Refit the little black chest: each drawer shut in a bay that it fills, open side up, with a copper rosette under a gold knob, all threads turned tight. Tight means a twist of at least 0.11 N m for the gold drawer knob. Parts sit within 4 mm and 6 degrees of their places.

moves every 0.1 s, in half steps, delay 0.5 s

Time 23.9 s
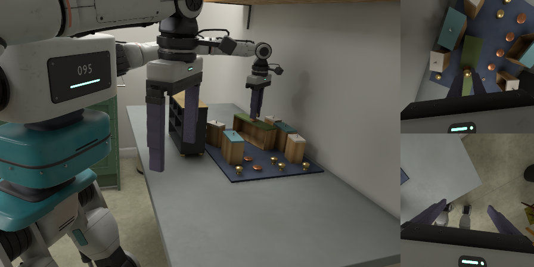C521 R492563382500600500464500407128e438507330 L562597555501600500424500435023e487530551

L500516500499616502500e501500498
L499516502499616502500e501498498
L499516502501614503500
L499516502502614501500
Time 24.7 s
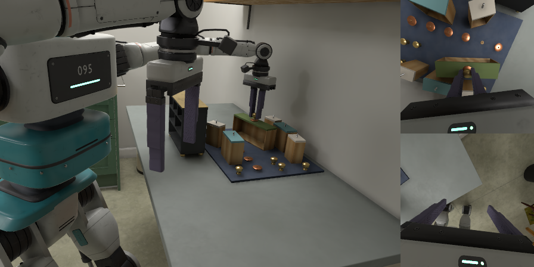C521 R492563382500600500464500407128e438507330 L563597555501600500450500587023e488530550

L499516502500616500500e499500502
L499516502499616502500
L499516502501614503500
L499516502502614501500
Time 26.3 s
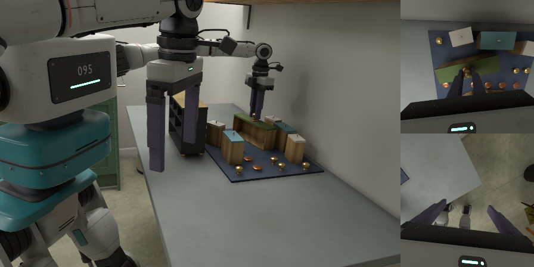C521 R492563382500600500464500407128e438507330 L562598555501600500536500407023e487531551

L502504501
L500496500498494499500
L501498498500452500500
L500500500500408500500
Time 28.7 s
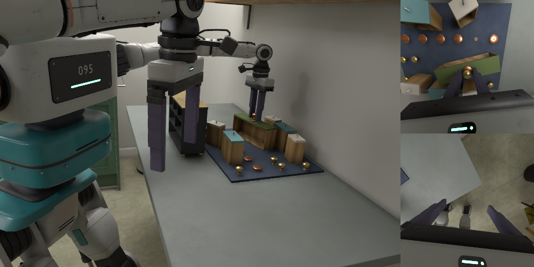C521 R492563382500600500464500407128e438507330 L563599555500600500437500577034e487530551

L500500500500386500500
L500498500500386500500e498494499
L500500500500386500500
L500500500500394500478
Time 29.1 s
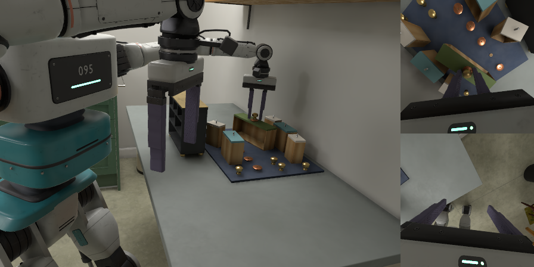C521 R492563382500600500464500407128e438507330 L563598555500600500400500490034e488530550

L499500502500434500500
hold
hold
L500500500500500500500
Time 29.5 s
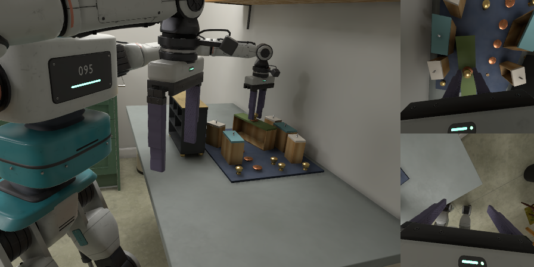C521 R492563382500600500464500407128e438507330 L562598555500600500435500424034e488529550

hold
hold
hold
L500504500
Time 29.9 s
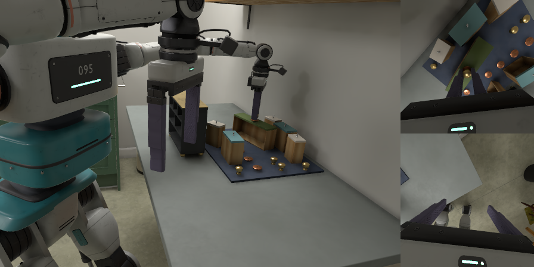C521 R492563382500600500464500407128e438507330 L562598555500600500471500404023e488529550

L500508500500508500500
L500508500500546500500
L500508500500586500500
L500508500500604500500e497498501
L500508500500608500500e500496500
L500508500499608502500
L500508500499608502500
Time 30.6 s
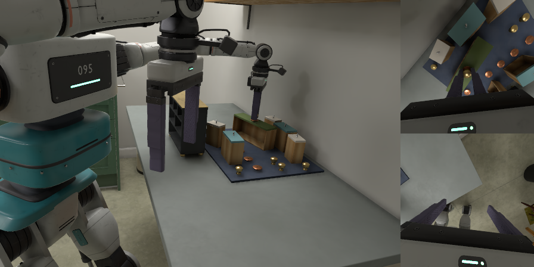C521 R492563382500600500464500407128e438507330 L562598555500600500457500410023e487530551

L500508500500608500500
L500508500500608500500
L500508500500610500500e503496499
L500508500500610500500
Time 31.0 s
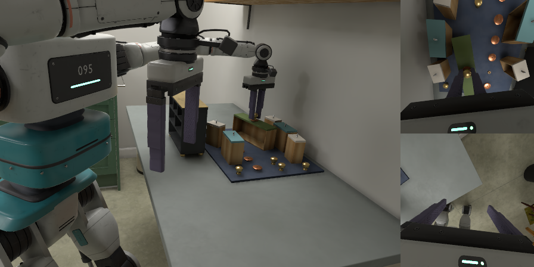C521 R492563382500600500464500407128e438507330 L562598555500600500405500469023e487530551

L500508500502608501500
L498508499500608500500
L498508499500608500500
L498508499502608501500
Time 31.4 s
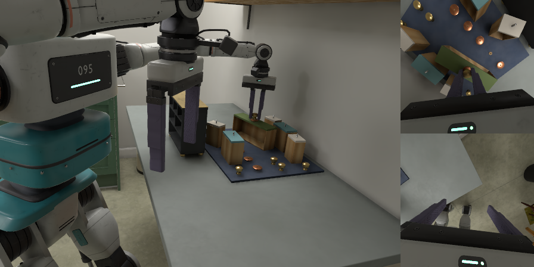C521 R492563382500600500464500407128e438507330 L563598555500600500418500558023e487530551

L500508500499608502500e501498496
L499508502499608502500e501496496
L497508501502608501500
L499508502500608500500
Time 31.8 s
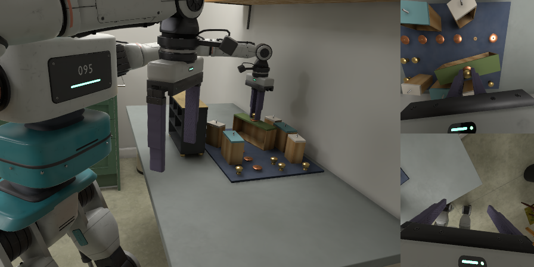C521 R492563382500600500464500407128e438507330 L563598555501600500476500597023e487531551

L499508502500608500500
L499508502502608501500
L499508502500608500500e500498500
L499508502500608500500
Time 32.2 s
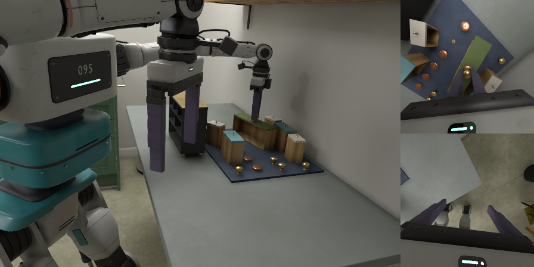C521 R492563382500600500464500407128e438507330 L563599555500600500555500584023e487530551

L499508502500608500500
L499508502500608500500
L501508503500608500500
L501508503500606500500e498498499
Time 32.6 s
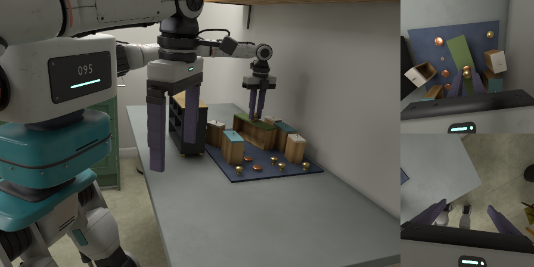C521 R492563382500600500464500407128e438507330 L562599555500600500600500506023e488531551

L501508503500594500500
L501508503500578500500
L501508503500554500500
L502508501501530498511
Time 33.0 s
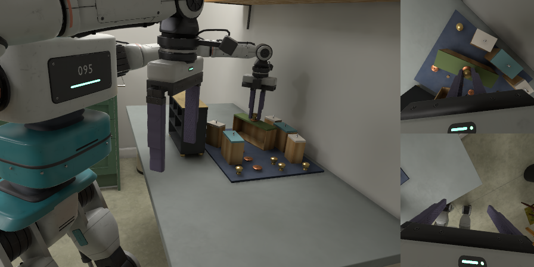C521 R492563382500600500464500407128e438507330 L562599555500600500579500439023e488532551

L502508501500514500500
hold
hold
hold
